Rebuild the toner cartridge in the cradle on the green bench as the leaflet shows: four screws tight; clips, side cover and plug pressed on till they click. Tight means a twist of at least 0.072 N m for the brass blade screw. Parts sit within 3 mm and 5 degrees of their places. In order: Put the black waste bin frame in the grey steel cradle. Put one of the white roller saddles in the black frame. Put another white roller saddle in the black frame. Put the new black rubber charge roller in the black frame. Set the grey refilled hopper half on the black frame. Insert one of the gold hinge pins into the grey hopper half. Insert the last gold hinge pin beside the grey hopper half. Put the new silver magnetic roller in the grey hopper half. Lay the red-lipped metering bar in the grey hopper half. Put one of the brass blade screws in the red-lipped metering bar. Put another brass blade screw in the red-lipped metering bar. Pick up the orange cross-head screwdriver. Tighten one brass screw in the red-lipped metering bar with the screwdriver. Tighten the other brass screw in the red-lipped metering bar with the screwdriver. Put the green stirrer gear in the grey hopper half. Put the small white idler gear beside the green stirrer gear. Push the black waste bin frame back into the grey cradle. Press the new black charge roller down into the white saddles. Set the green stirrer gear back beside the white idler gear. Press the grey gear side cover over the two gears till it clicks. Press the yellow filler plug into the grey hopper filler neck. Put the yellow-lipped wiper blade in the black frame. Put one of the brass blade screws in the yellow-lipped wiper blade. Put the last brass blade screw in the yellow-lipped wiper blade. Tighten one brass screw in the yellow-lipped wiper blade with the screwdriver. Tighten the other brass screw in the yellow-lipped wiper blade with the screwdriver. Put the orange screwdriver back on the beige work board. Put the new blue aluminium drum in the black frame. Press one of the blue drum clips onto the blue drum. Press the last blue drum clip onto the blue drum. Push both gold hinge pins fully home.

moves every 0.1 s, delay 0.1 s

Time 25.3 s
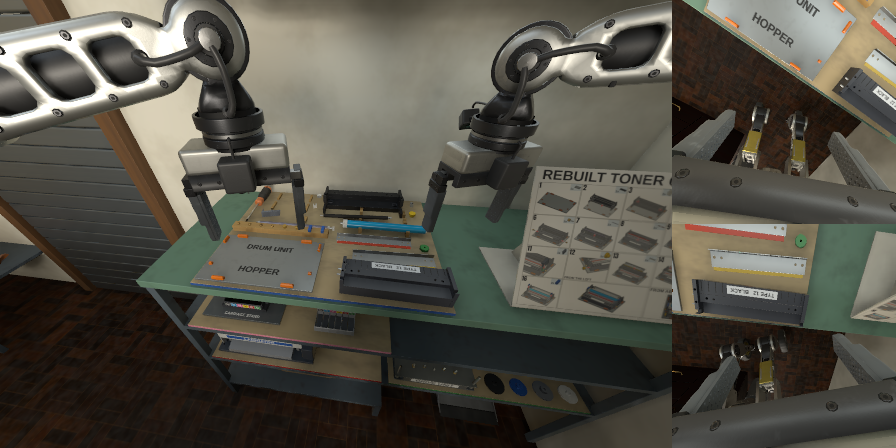C538 R552558322500600500598500521110e607495276 L472554313500600500598500521110e410515280 E488538

hold
R500497500 L500497500
R500491500e500491500 L500491500e500491500
R500482500e500482500 L500482500e500482500
R500476500e500477500 L500476500e500477500
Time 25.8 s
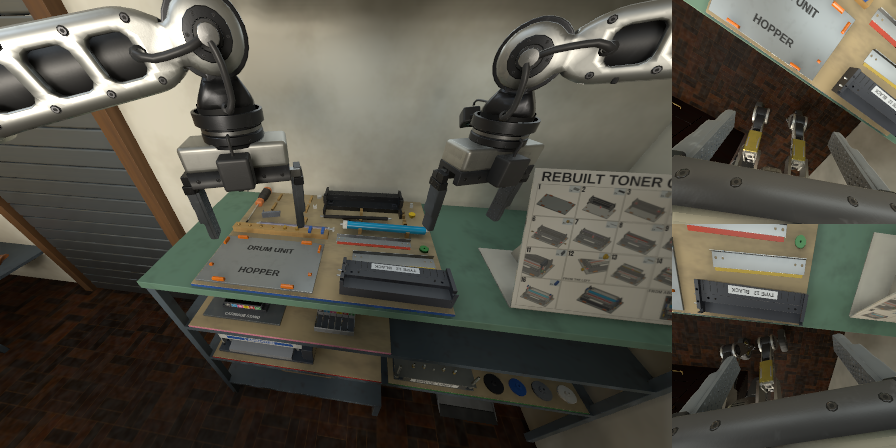C538 R552557322500600500598500521110e607495276 L472554313500600500598500521110e410515280 E488538

R500474500e500477499 L500474500e501476500
R500475500e500478499 L500475500e501477500
R500479500e500479500 L500479500e500479500
R500483500e500480501 L500483500e499481500
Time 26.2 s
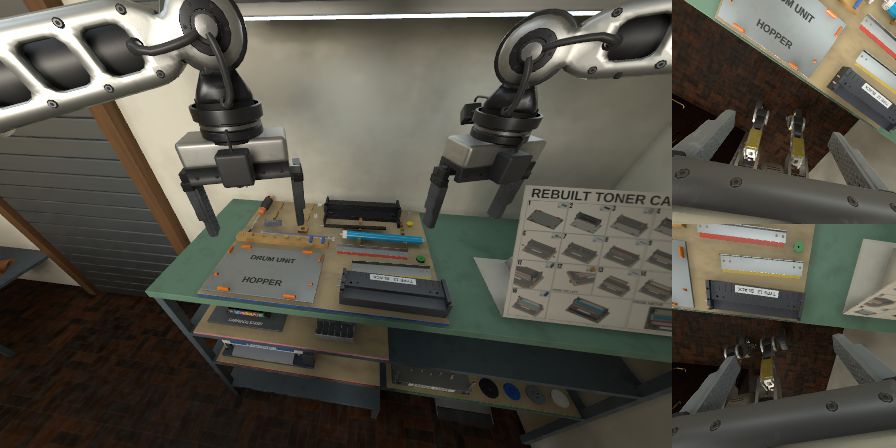C538 R552556322500600500598500521110e607494276 L472552313500600500598500521110e410514280 E488538

R500489500e500483502 L500489500e499484500
hold
hold
hold
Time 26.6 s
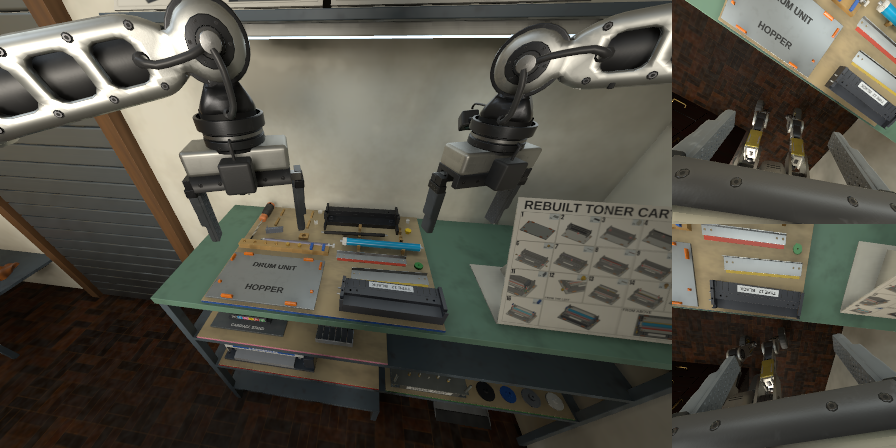C538 R552559322500600500598500521110e607495276 L472555313500600500598500521110e410515280 E488538

hold
hold
L500499500 B500500501
B501500506
B502500514
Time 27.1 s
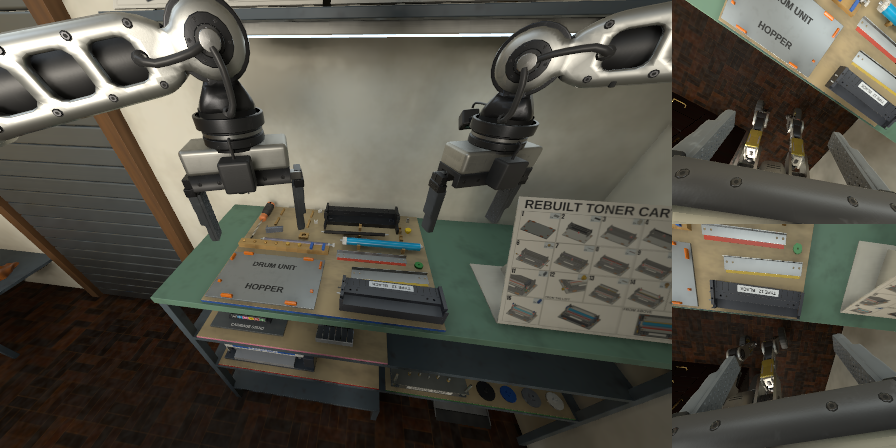C538 R552558322500600500598500521110e606495277 L472554313500600500598500521110e410515280 E488538

B503500523
L499500500 B504500531
B505500538
R499500501 B506500546
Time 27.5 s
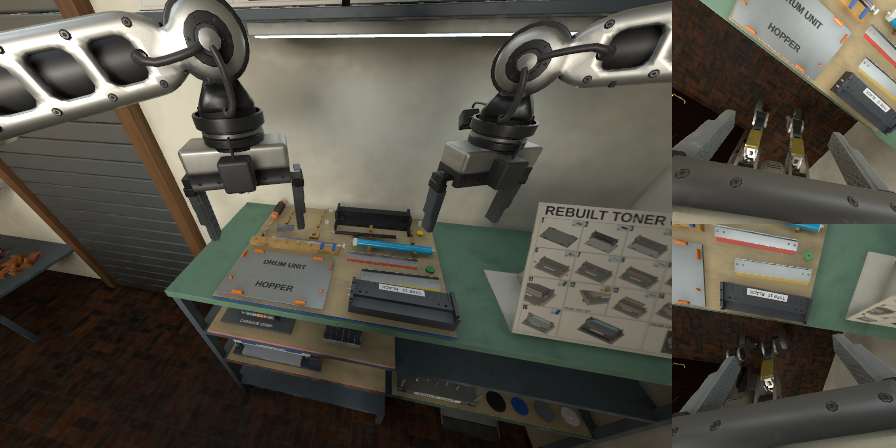C538 R552558322500600500598500521110e606495278 L472554313500600500598500521110e409515279 E488538

B507501553
L499500500 B507501559
B508501565
B509500570
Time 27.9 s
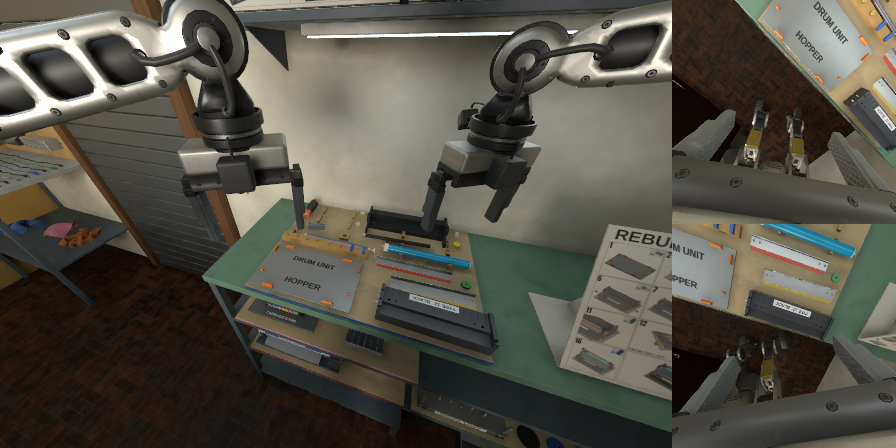C538 R552558323500600500598500521110e605495279 L472554313500600500598500521110e408515278 E488538

B510500575
R499500500 B510500578
B510501581
B510501583
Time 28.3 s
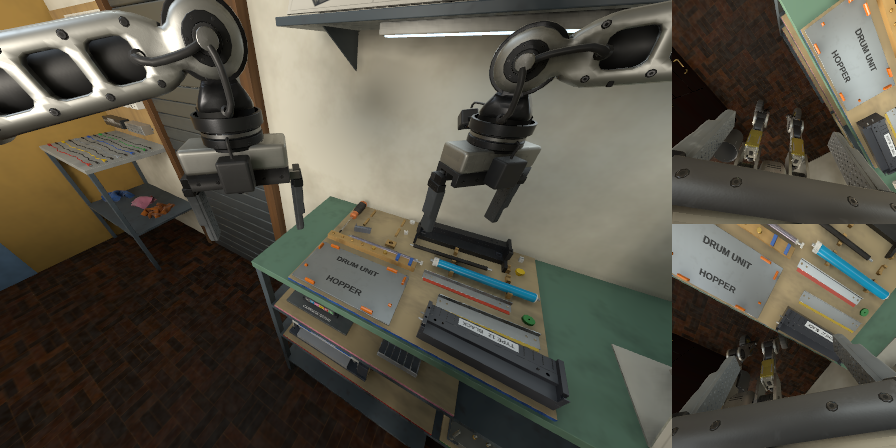C538 R552558323500600500598500521110e604495280 L472554313500600500598500521110e407515277 E488538

B511501584
B511501584
B511501583
B510501582
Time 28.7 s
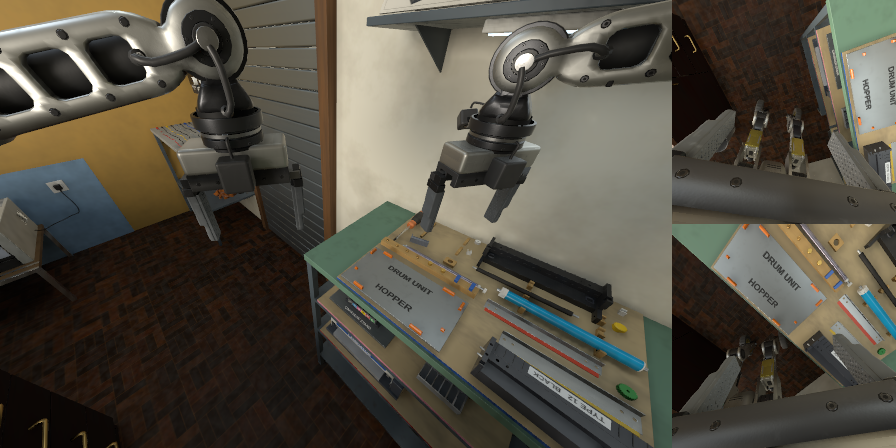C538 R552558323500600500598500521110e604495280 L472554313500600500598500521110e407515277 E488538

B510501580
B510501577
B509500572
B508500568
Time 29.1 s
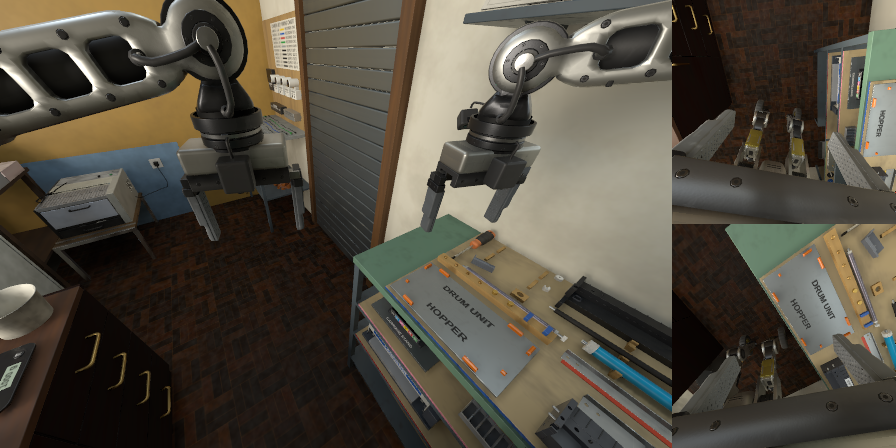C538 R552558323500600500598500521110e605495279 L472554313500600500598500521110e408515278 E488538

B508500562
B507501556
B506501550
R501500500 B506500543
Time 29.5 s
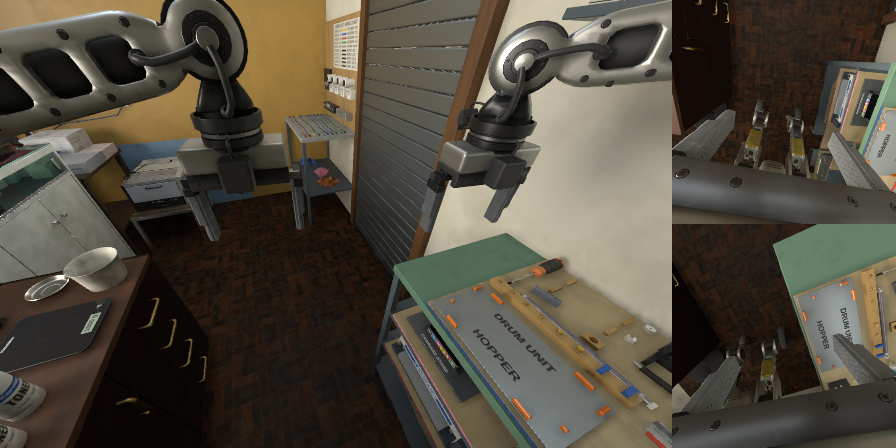C538 R552558323500600500598500521110e605495278 L472554313500600500598500521110e408515278 E488538

B505500535
B504500527
L501500500 B502500519
R500499499 B501500511
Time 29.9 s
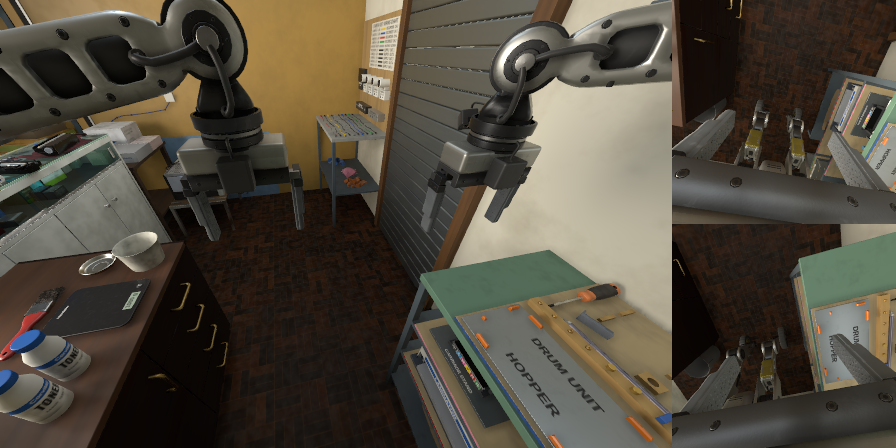C538 R552558323500600500598500521110e606495277 L472554313500600500598500521110e409515279 E488538

R502500499 B500500502
R501500499 L501500500 B501500493
B503500484
B505500476
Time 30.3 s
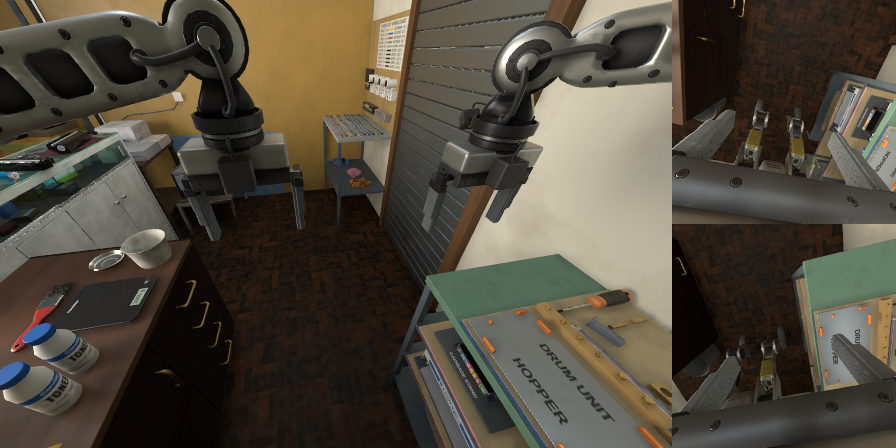C538 R552558322500600500598500521110e607495276 L472554313500600500598500521110e410515281 E488538

R501500501 B506500468
R501500500 B507500460
L501500500 B508499453
B509499446
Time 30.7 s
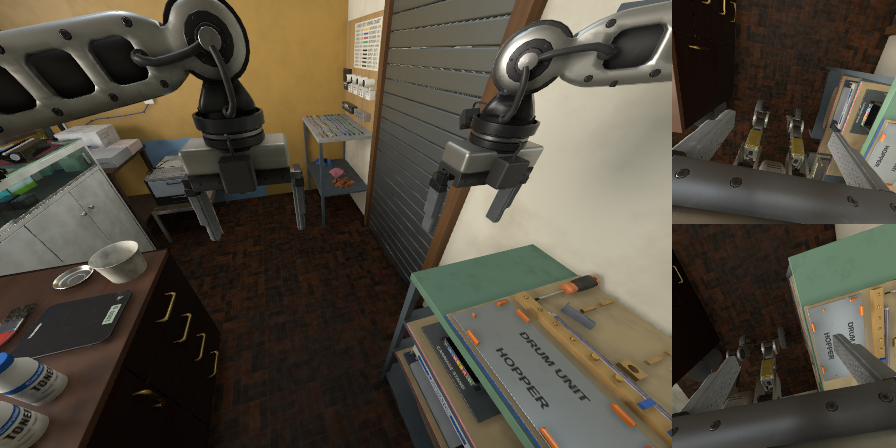C538 R552558322500600500598500521110e608495274 L472554313500600500598500521110e411515282 E488538

B510499440
R501500500 B511500434
B512500429
L501500500 B513499424
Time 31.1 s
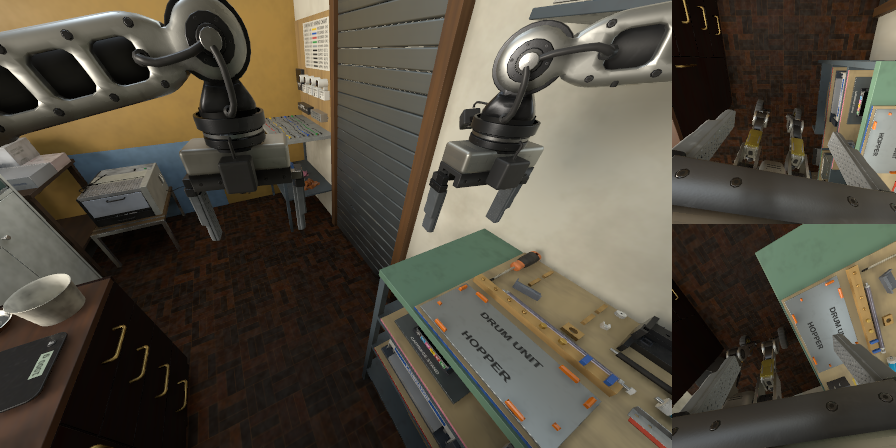C538 R552558322500600500598500521110e609495273 L472554313500600500598500521110e412515283 E488538

B514499421
B514499419
B514499417
R500500499 B514499416
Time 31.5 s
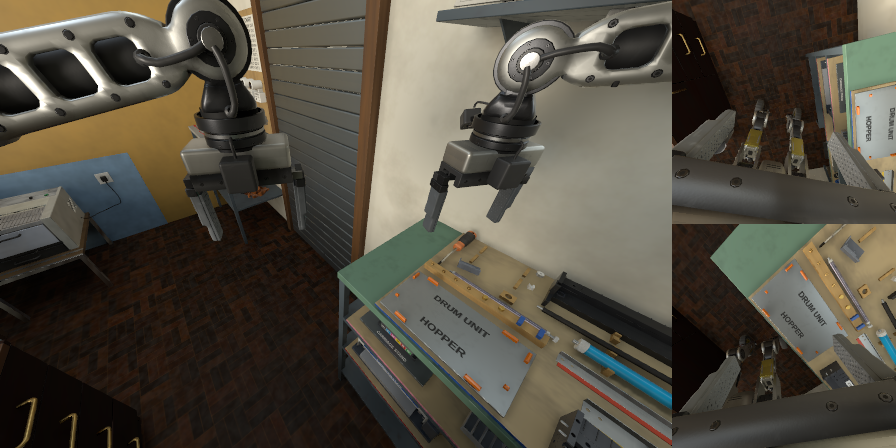C538 R552558322500600500598500521110e609495273 L473554313500600500598500521110e412515284 E488538

B514499416
B514499417
B514499419
B513499422
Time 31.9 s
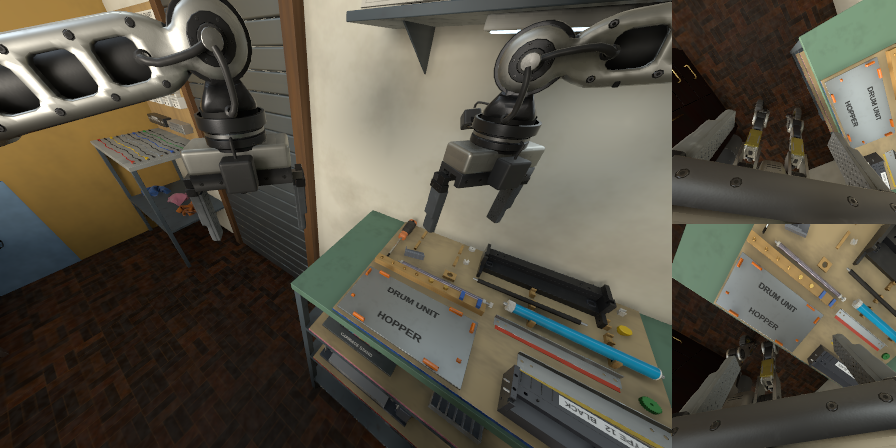C538 R553558322500600500598500521110e609495273 L473554313500600500598500521110e412515284 E488538

B513499426
B512499430
B511499435
B510499441
